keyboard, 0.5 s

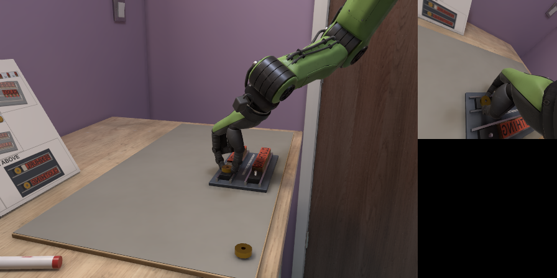R 42 277 710, 1 100 -2, -63 2 77, 9, tips 11 30 124, 15 64 125, 6 44 63, -10 42 56. Base. Camera 320, 0 29 96, 100 0 0

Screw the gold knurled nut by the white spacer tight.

> d1 e4 x9 thumb -1 -4 2 index 0 3 1 ring 0 1 -1
